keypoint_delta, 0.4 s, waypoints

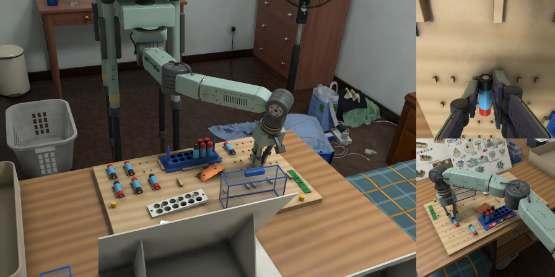R 207 789 1156, -10 97 24, -92 0 -39, 17. Base. Camera 833, 2 53 85, 100 -4 0

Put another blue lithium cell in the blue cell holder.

R447414526534505461547511459 B500500500
